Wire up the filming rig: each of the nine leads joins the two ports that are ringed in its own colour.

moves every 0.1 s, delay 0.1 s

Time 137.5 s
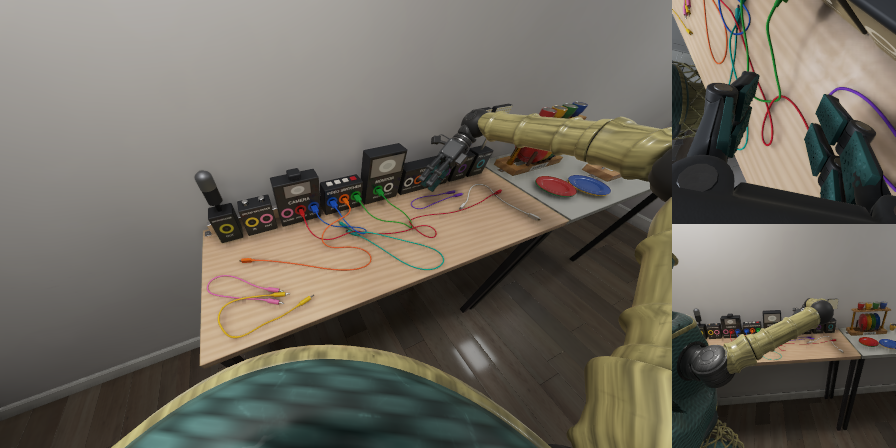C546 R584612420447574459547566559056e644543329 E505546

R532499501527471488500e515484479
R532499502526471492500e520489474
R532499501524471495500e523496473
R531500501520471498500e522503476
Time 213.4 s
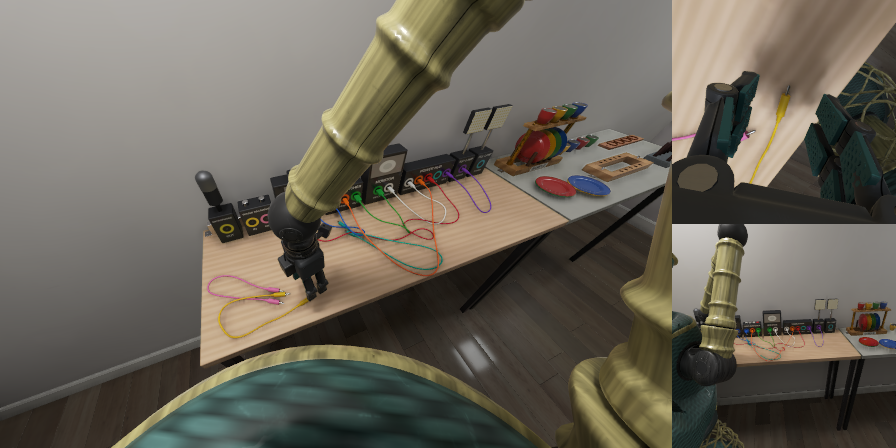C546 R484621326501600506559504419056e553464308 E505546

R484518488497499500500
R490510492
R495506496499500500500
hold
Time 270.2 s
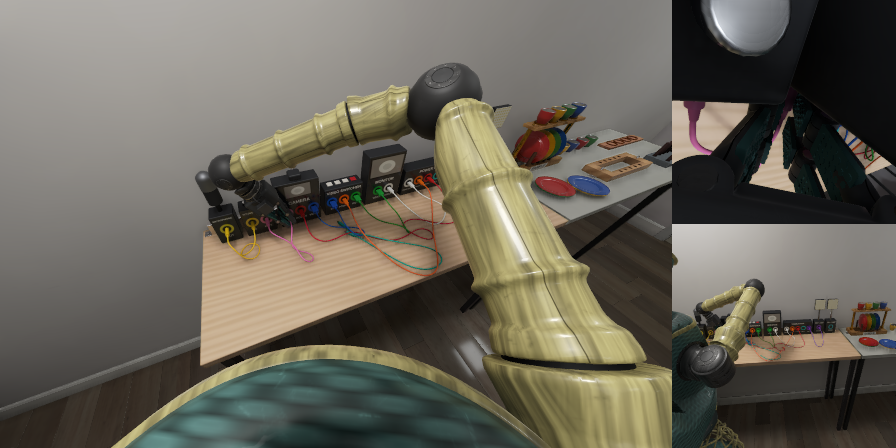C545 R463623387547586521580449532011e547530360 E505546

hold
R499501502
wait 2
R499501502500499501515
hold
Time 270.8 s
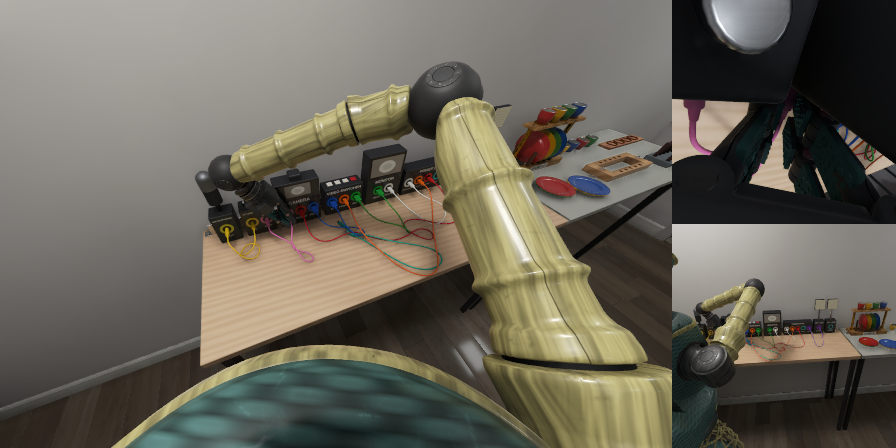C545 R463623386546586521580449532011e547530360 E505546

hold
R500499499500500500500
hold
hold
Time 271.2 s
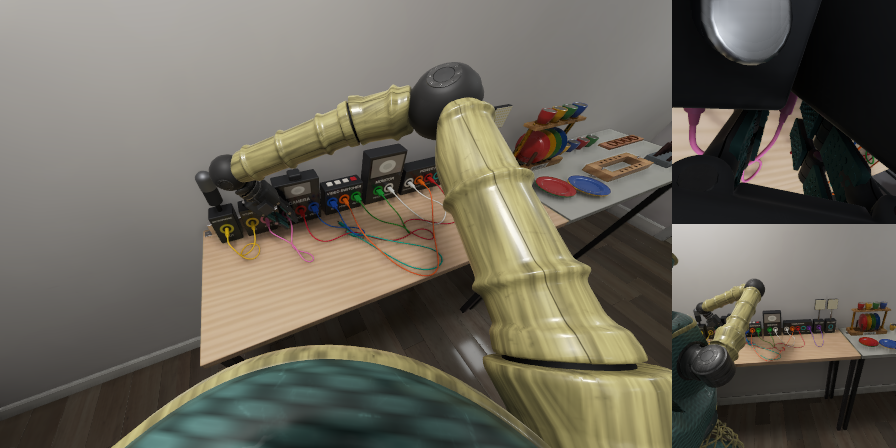C546 R463624387546586521580450533026e547530359 E505546

R499498499
R499495498
R498491497
R498487496e501495498
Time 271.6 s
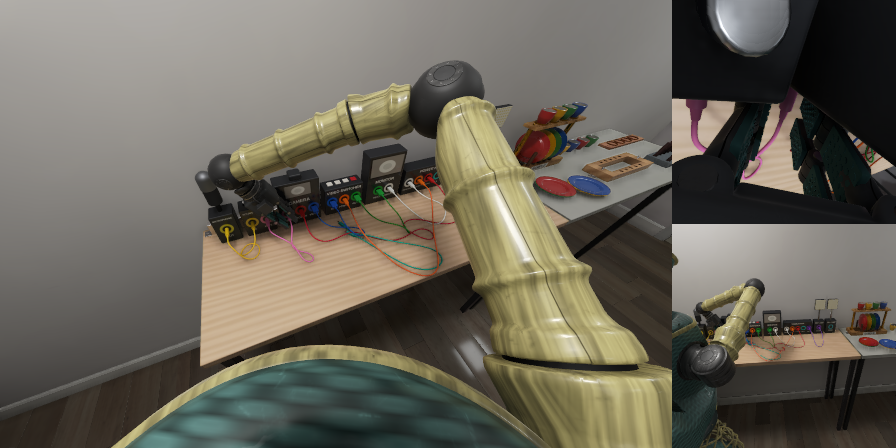C546 R462623386546586521580450533026e547529359 E505546

R499481495500499500505e504492497
R502475495e507487495
R508470495500498500509e513483494
R515467494500496500500e522479492
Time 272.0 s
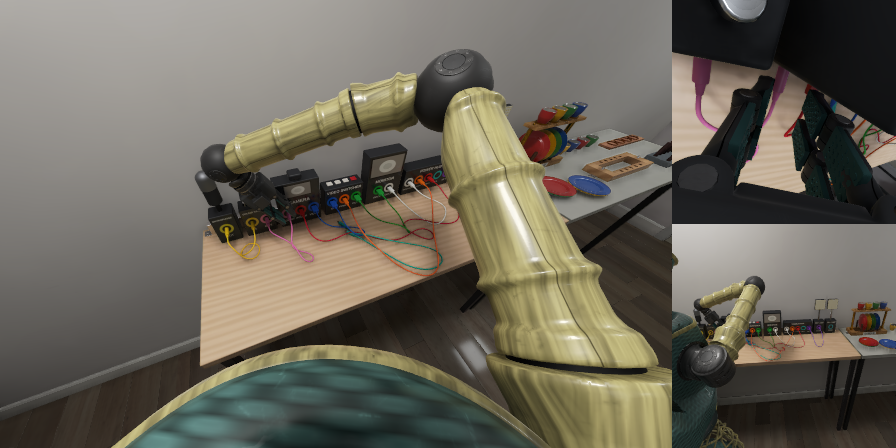C546 R462614384545586522580450534031e549525357 E505546

R525469494499494501505e533480492
R536472493498492501500e546482491
R547479493497491502500e557486490
R555485492496490503500e568491487
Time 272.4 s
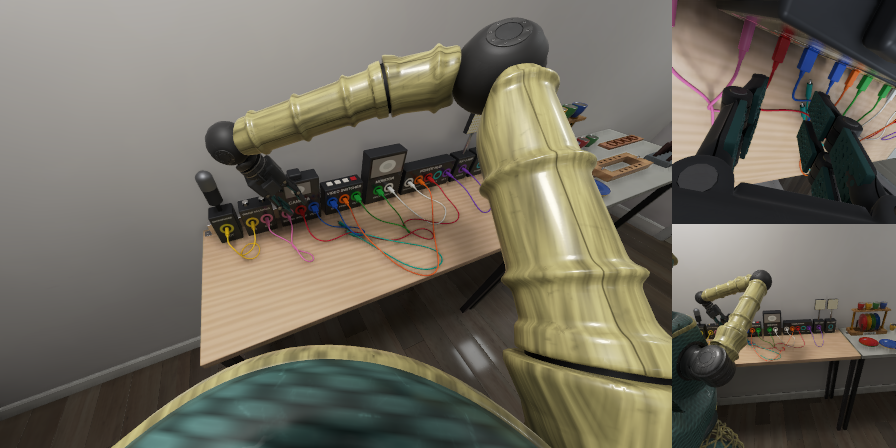C546 R473601381542587525577451541040e563516354 E505546

R561491492495489504500e575493482
R565495491494488505500e572477468
R567498491492488505500e564459453
R567498490491488505500e557455444
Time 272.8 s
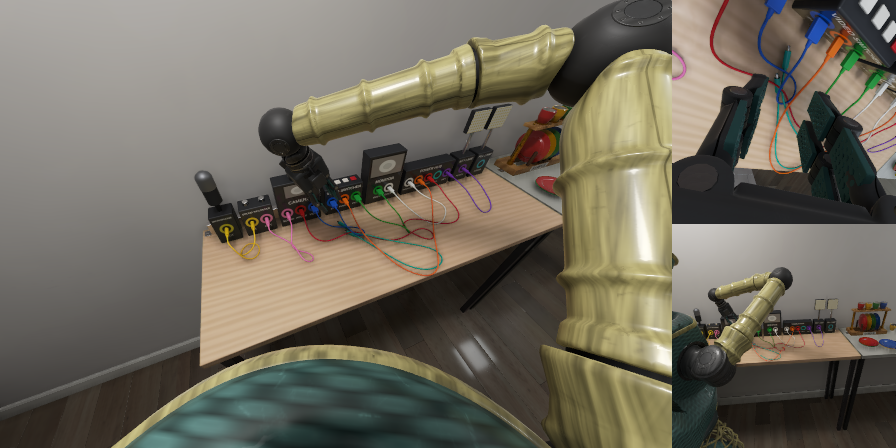C546 R499597378532591525571459557040e594510345 E505546

R565499491491488505500e554466446
R565501492491488505500e561492455
R565505493491489504500e568517464
R566511493490489503500e567531468
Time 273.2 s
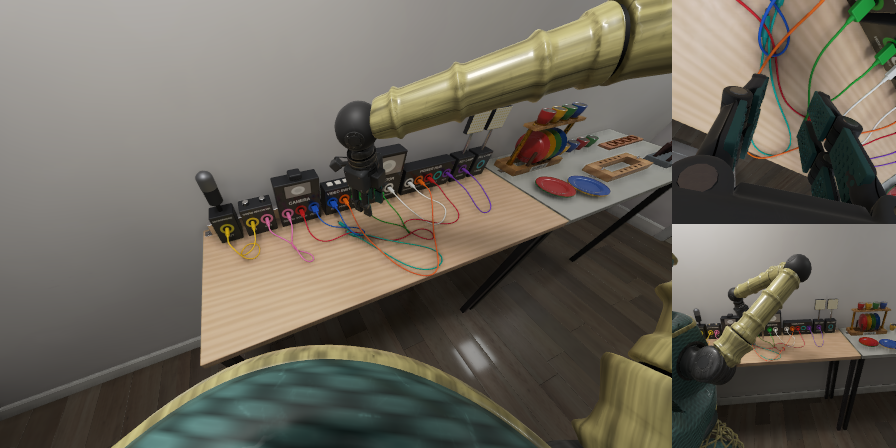C545 R528597374520596518561473574040e621497323 E505546

R564518493490488503500e561535469
R559525493491488503500e552536472
R553531494491489502500e541535478
R544535496492490501500e530532485
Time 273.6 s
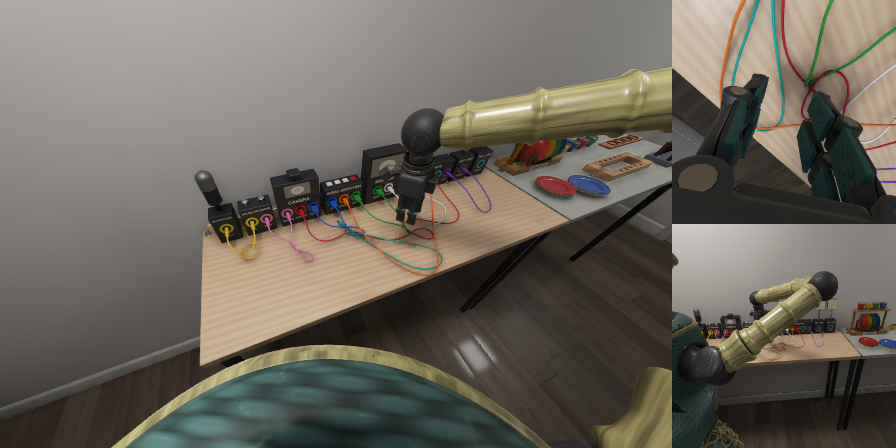C546 R556604371512599507548488587040e648512308 E505546

R534536497494491500500e522528490
R525532497495492500500e514522495
R516525499497494500500e508515499
R509518500498496499500
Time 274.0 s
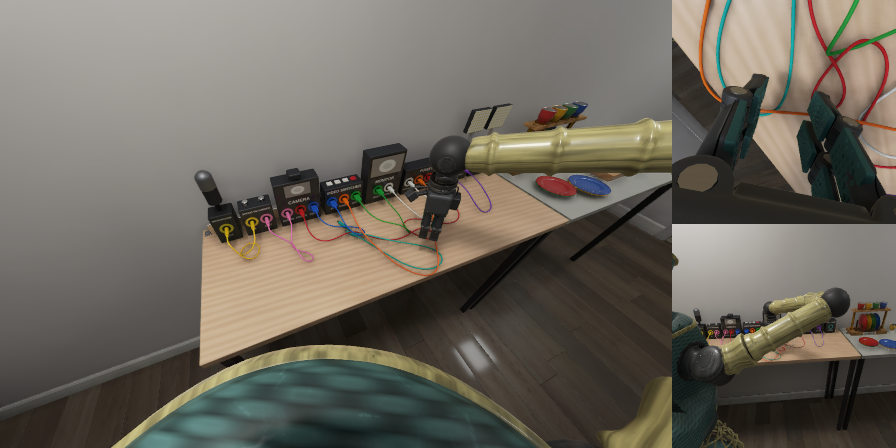C546 R572619369510600498535498594040e659524303 E505546

R504511500499498499500
R501506500500499500500
hold
hold
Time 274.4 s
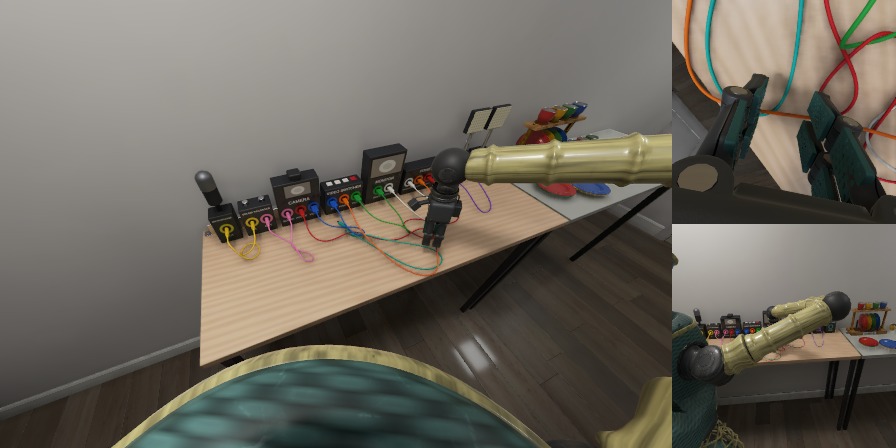C546 R575625369510599497531500595040e660527304 E505546

hold
R499503500500500500474
R500507500
R501511500
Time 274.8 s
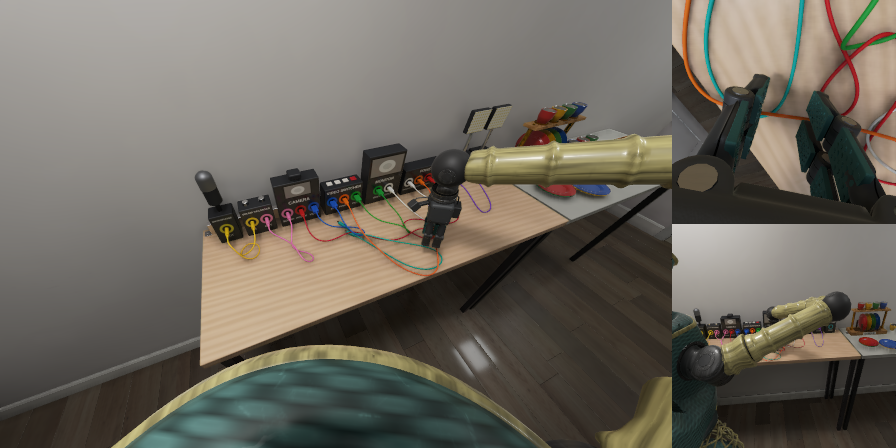C546 R575626369510599497531500595030e660527304 E505546

R502514500
R502516500e501509504
R501516499e501509504
R501512499e500506503
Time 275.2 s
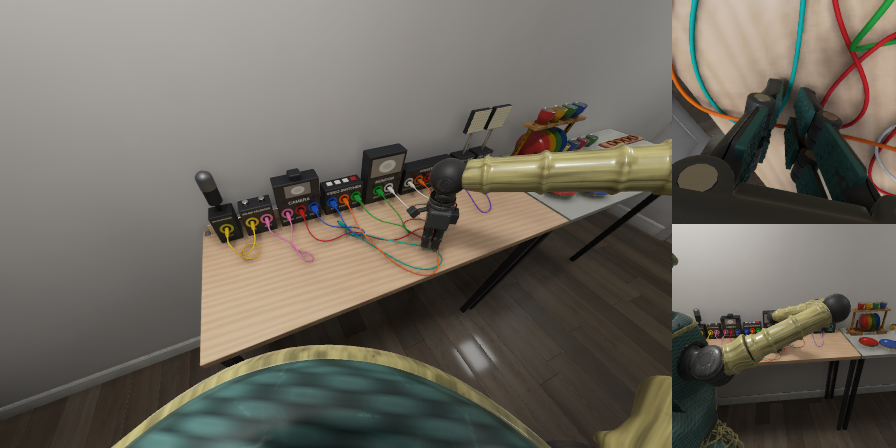C546 R576633369510599497531500595014e660530305 E505546

R501508500e500504502
R500504500
hold
R500501500500500500493
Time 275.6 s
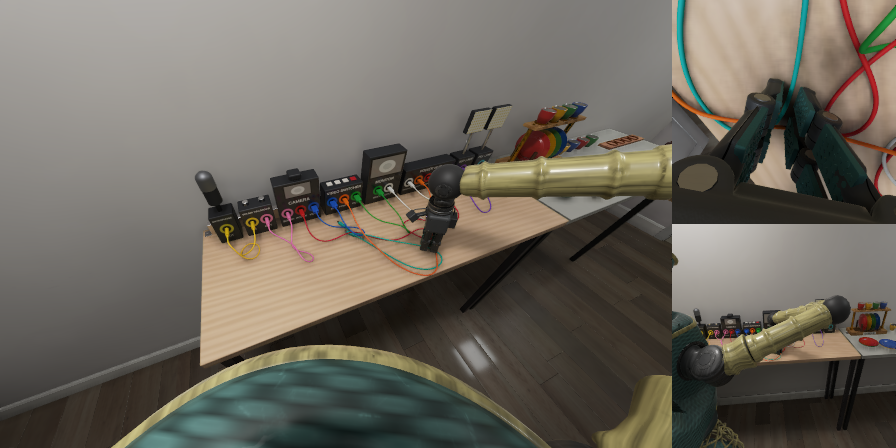C546 R576636369510599497531500595014e660532306 E505546

R500501500500500500493
R499500500500500500494
R499500500
hold
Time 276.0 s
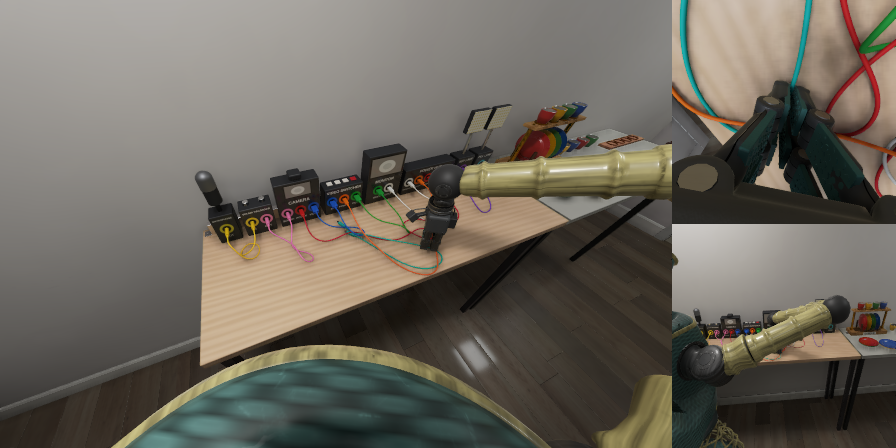C546 R576636369510599497531500595004e660532306 E505546

hold
hold
hold
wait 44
R501499499
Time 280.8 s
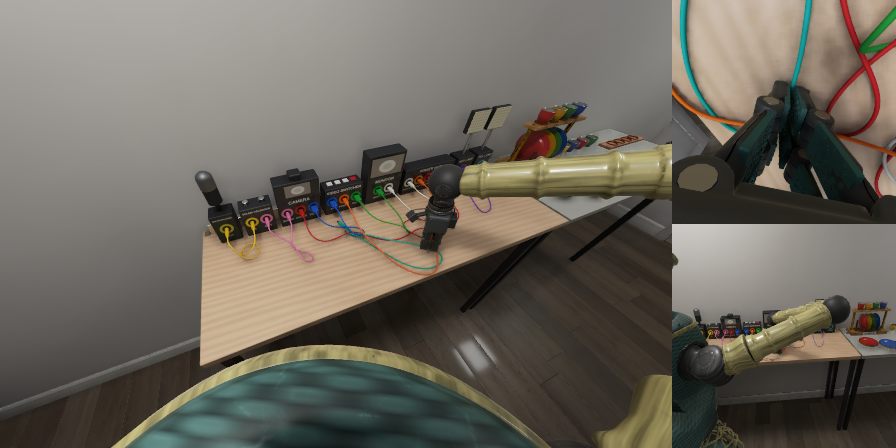C546 R576636369510599497531500595004e660532306 E505546

R503497499500501500500
R505493498500502500500
R507490497500502500500
R511486496500503500500
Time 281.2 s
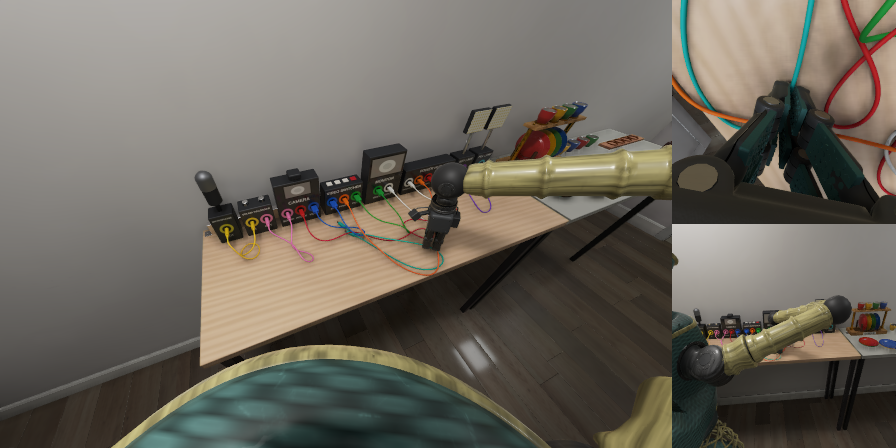C546 R578634368510599496533500594004e661531304 E505546

R514483495500504500500
R515481494500505500500e513502479
R516479494500505500500e512501478
R517479494500505500500e511499478
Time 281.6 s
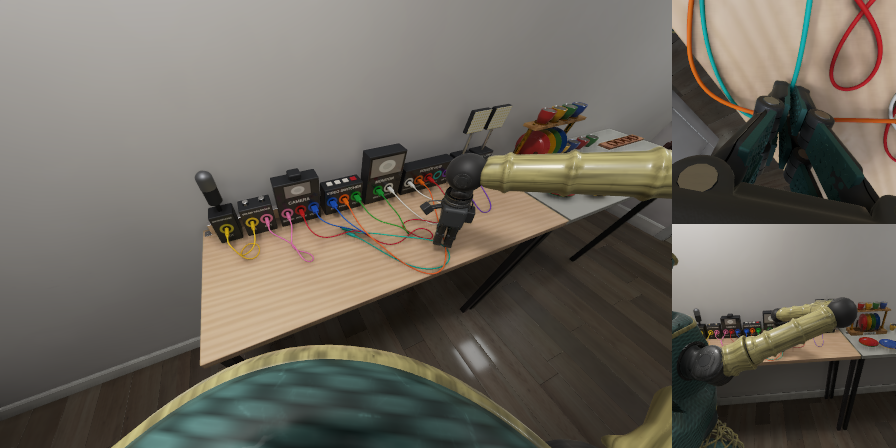C546 R584626366509600496539500592004e666531297 E505546

R517478494500505499500e510499479
R516478495499505499500
R517478496499505500500
R518478496500505500500
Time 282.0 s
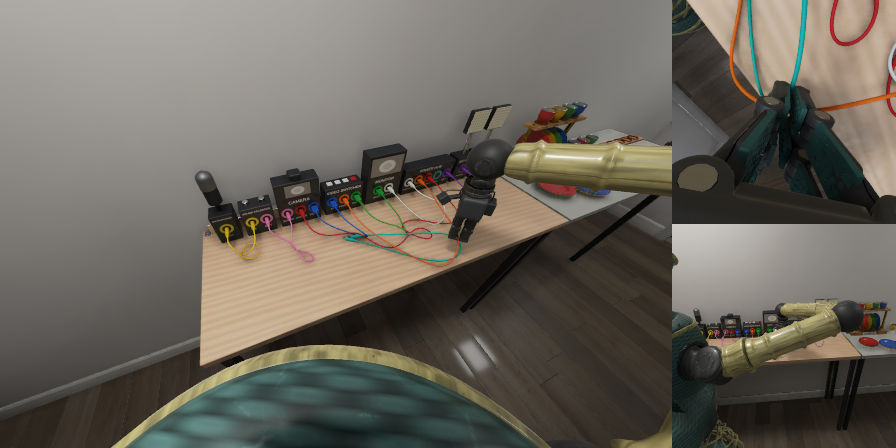C546 R592617364509599495546500589004e670531287 E505546

R517479496500505500500
R517478497500505499500
R517479498499505499500
R516479497499505500500e506504486
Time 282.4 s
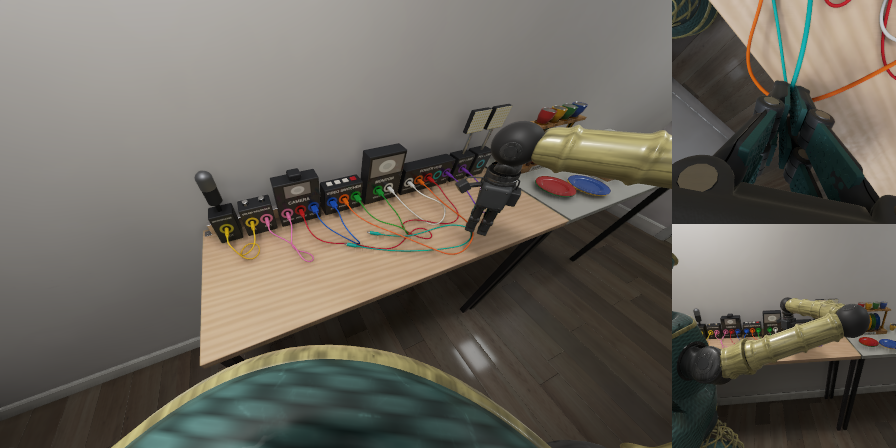C546 R600607362509600495552500585004e674531278 E505546

R517478497500505500500e506505485
R516480498500505499500e505503487
R514482499500504499500
R511485499500503499500
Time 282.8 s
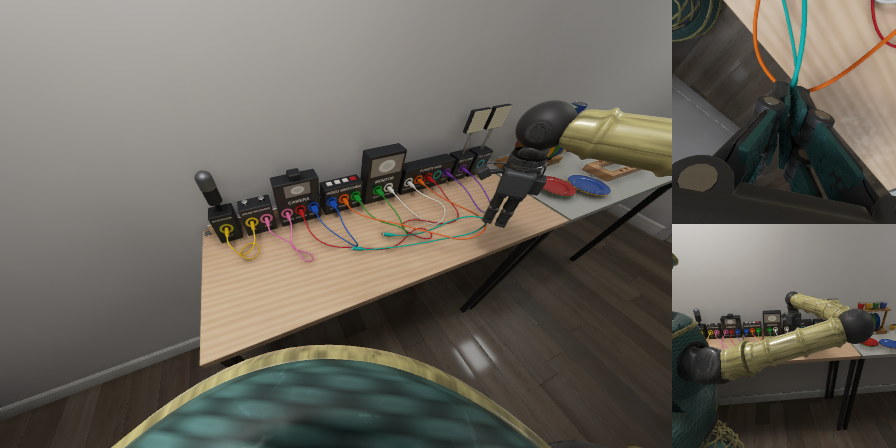C546 R607598362508600494559500581004e677532272 E505546

R509488499499503500500
R506492499
R503495500500501499500
hold
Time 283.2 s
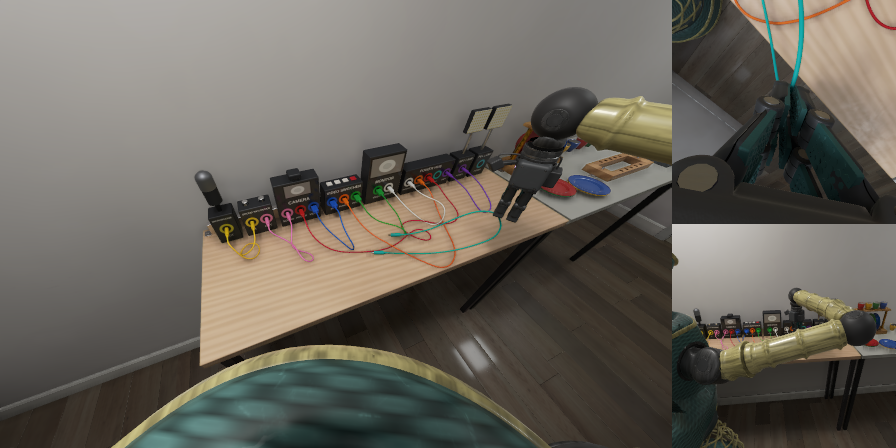C546 R611594361508599493561501579004e678533268 E505546

hold
hold
R500500500
hold
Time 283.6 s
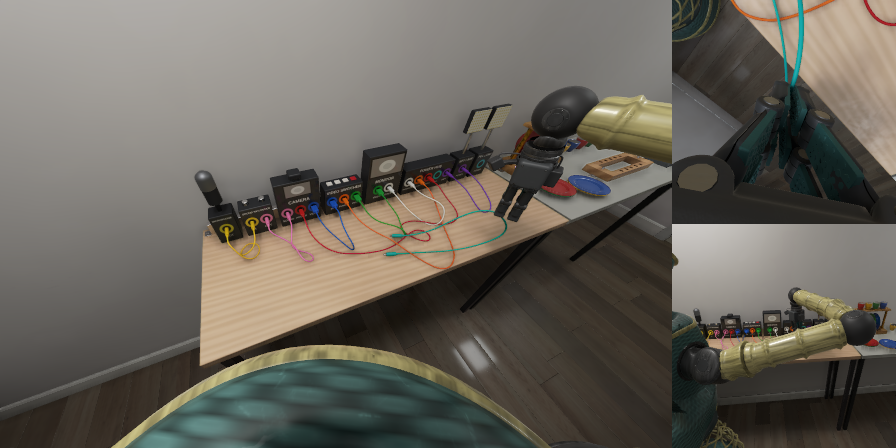C546 R611593361509599493562500579004e677532268 E505546

hold
R501499501
R503498502
R508496505500501500500
R514494508500503500500
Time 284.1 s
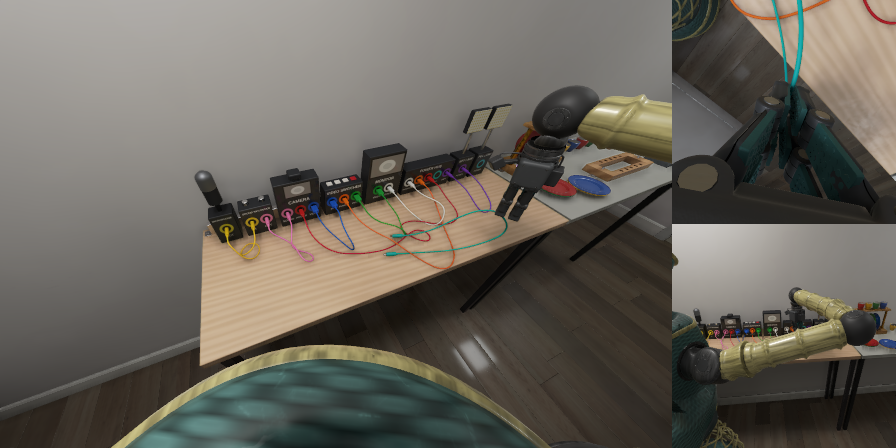C546 R612593362509599493562500579004e678533268 E505546

R520492512500503500500
R525490516500504500500
R530488519500505500500
R533488521500505500500e500501502
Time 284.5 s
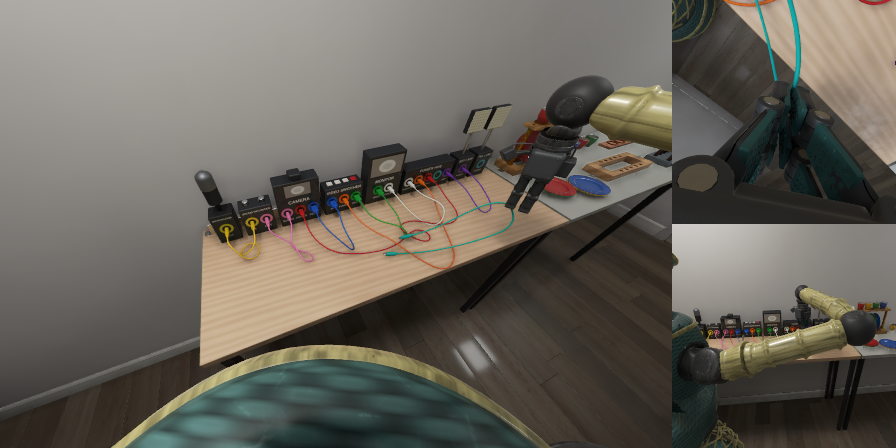C546 R621590367508599493566500576004e678532268 E505546

R536489522501505500500
R536492523501505499500
R536494523500505499500
R536496523500505499500
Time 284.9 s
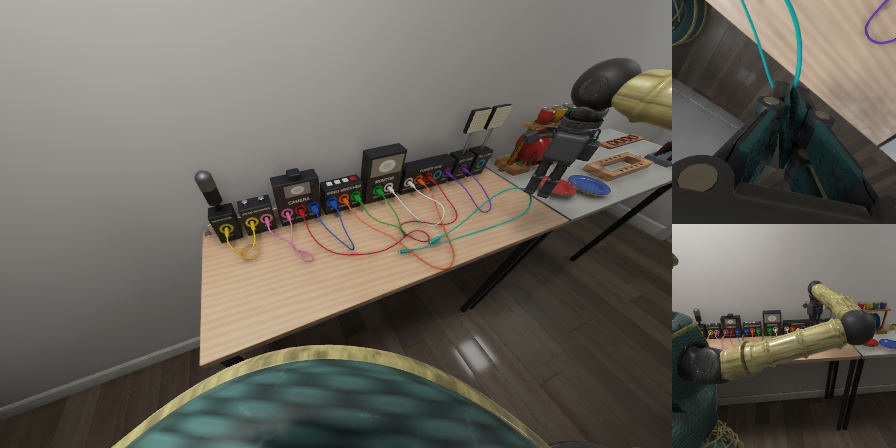C546 R636585377506600492571501570004e677532269 E505546

R538499523500505499500e497500511
R539503523501505499500
R538506524501505499500
R536508523500505499500
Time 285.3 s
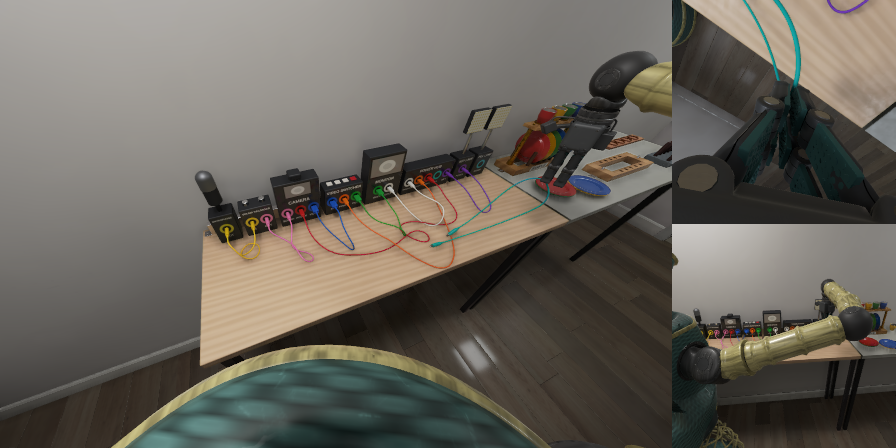C546 R653585387506599492576501564004e675532274 E505546

R535512522500505499500
R535516521501506499500e496506517
R534520519501506499500e497509516
R533524518501505499500
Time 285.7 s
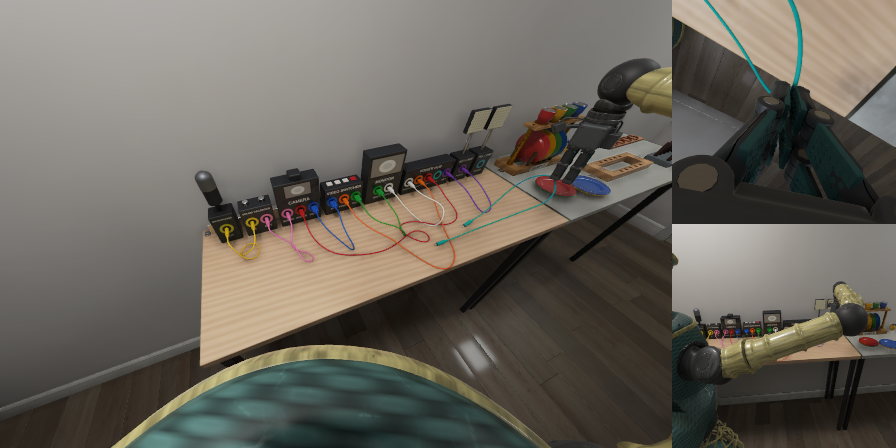C546 R669590397505599491582501558004e673532282 E505546

R529526517501505499500
R527529515501505499500
R525533513500505499500
R523536511500505499500e497516517
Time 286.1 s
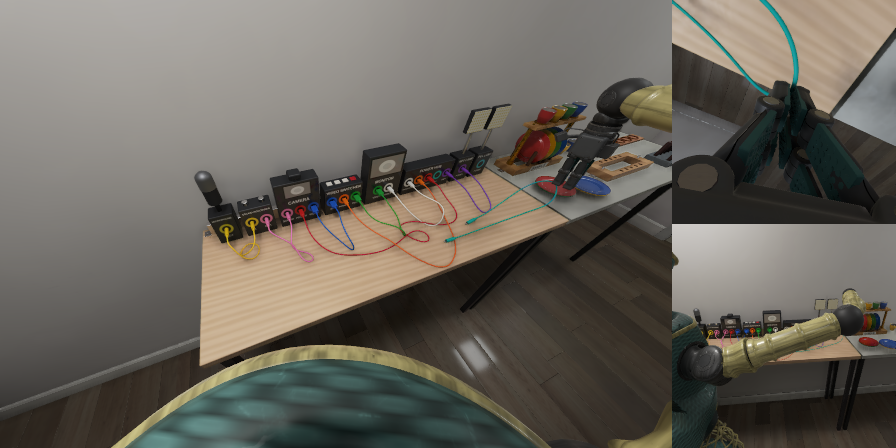C546 R683601404505599491586501551004e671535289 E505546

R520538510501505499500
R518540508501505499500
R515539507501505499500
R511537506501505500500
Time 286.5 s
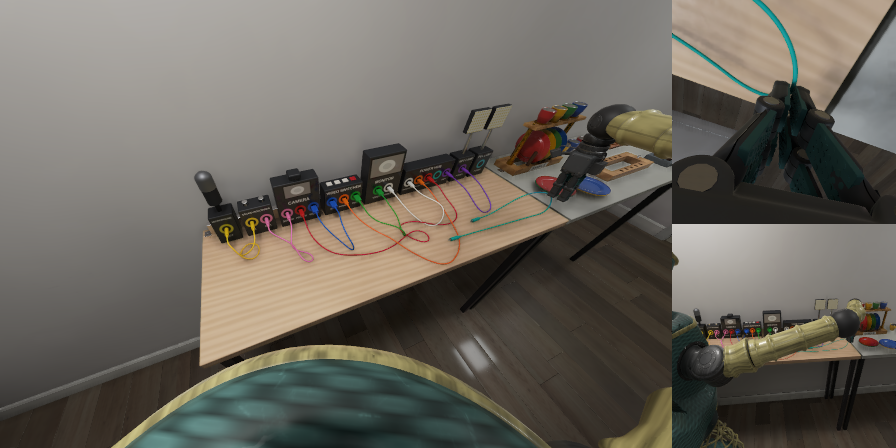C546 R693618408504599490590501544004e669542297 E505546

R508532504500504500500e498516509
R506525502500503499500e499514507
R505518501501502499500
R502510501
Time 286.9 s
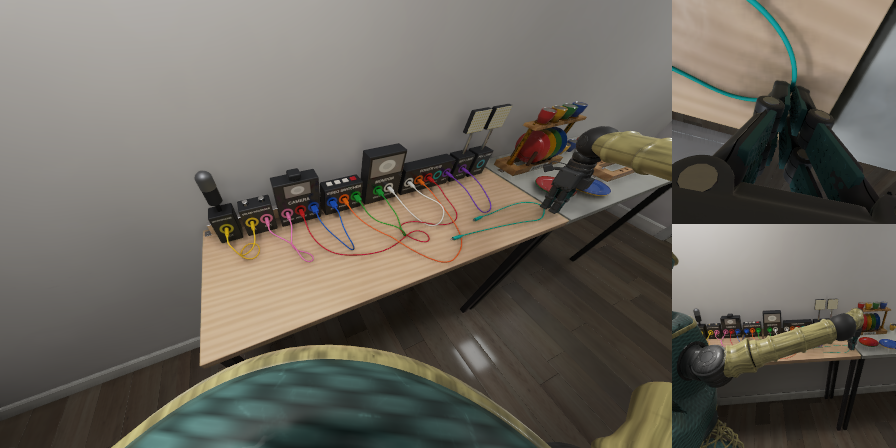C546 R697632410504599490592501539004e668548302 E505546

R500504500500501500500
R499501500
hold
hold
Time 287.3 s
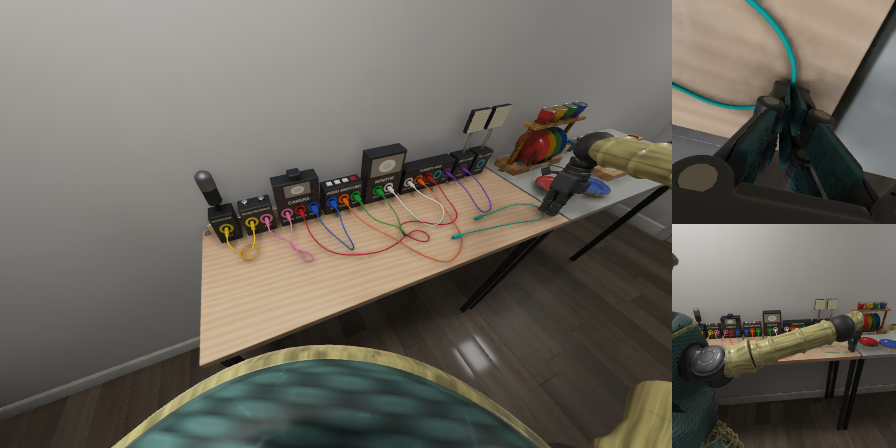C546 R698635411503599490593501537004e668550303 E505546

hold
R500500500500500500509
hold
hold
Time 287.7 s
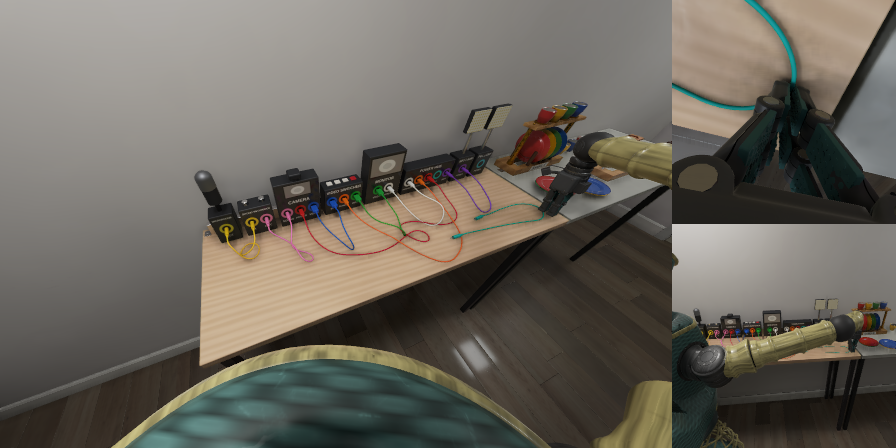C546 R698635411503599490593501537007e668550303 E505546

hold
R499499500
R499497500
R499495500
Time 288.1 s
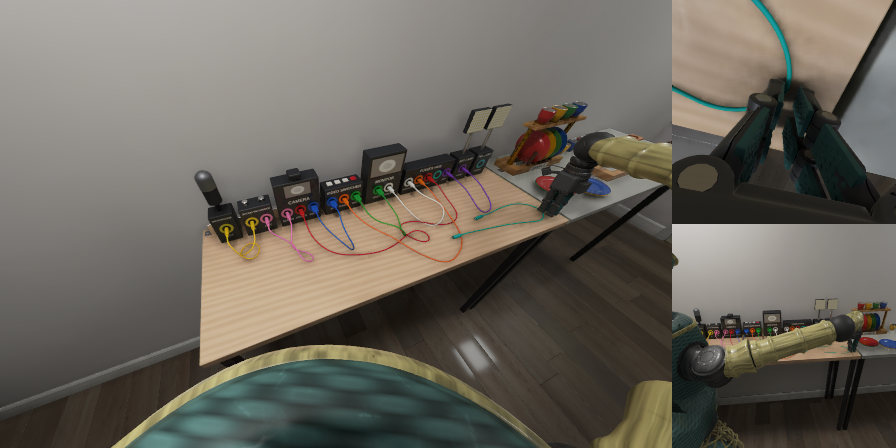C546 R698635411503599490593501537012e667550303 E505546

R499491500
R499487500500500500508
R499486500
R499487501500500499540
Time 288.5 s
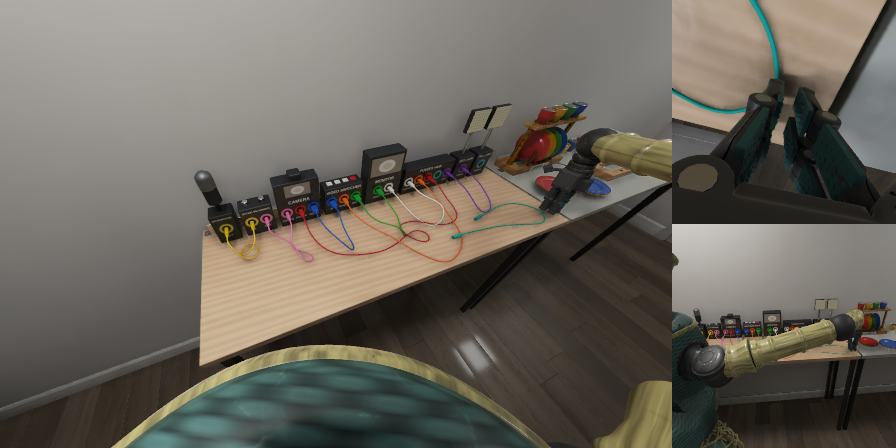C546 R698632411503599490593501537014e667548303 E505546

R498490501500500499535
R498492501
R499495501
R499498501
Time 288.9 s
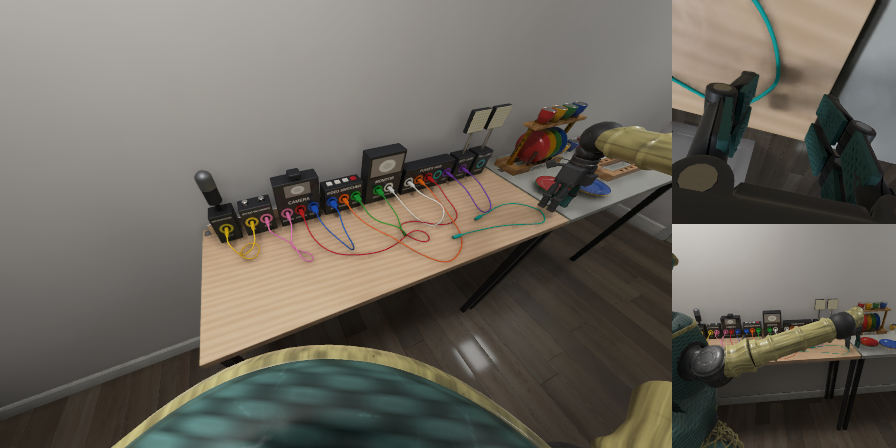C546 R698628411504599490593500537056e667546302 E505546

hold
hold
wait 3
R499498499
hold
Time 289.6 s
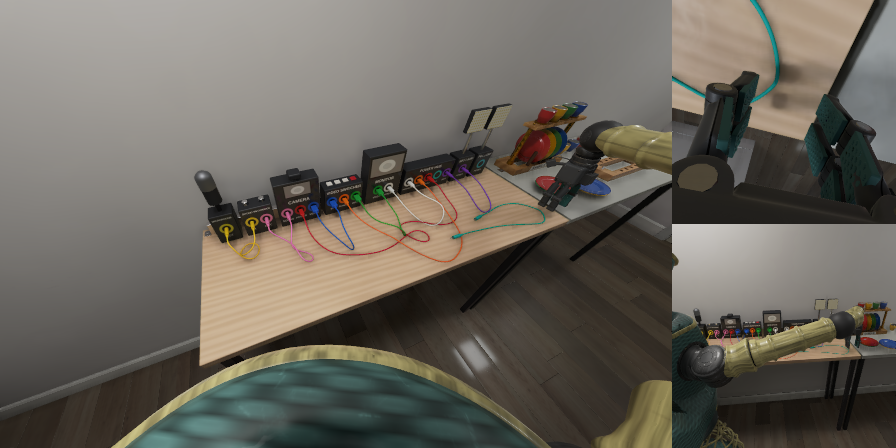C546 R698627411504599490593500537056e667546303 E505546

hold
hold
R499498500
R498496500500499500500
R497492500500497500500
